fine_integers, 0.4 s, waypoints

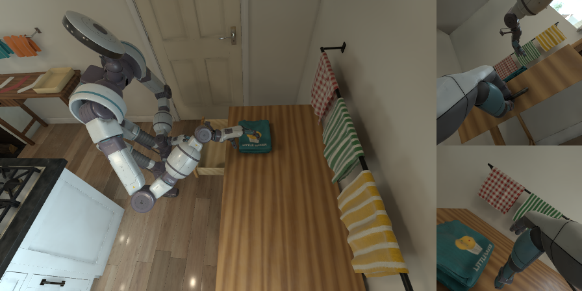R 773 -181 948, 52 6 -85, 84 12 52, 119, tips 21 -14 152, 30 130 153, 6 130 154. L 415 -28 697, 83 0 -55, -55 -1 -83, 0, tips 21 -52 152, 29 -65 155, 7 -63 152. Base. Camera 783 -878 1886, -14 58 -81, 99 7 -12
77299,-18054,94832,17822,20485,5644,11900,2098,-1409,15166,2987,12980,15350,578,13038,15439,41451,-2758,69705,-16298,16232,-8781,0,2140,-5154,15153,2937,-6475,15487,668,-6270,15197,0,0,0

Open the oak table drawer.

77262,-18083,94864,17831,20460,5650,11900,2101,-1430,15215,2959,13016,15339,568,13095,15477,40450,-2909,69883,-16287,16270,-8730,0,2645,-8176,13711,2866,-4035,14338,668,-5785,14898,3,-7,-2
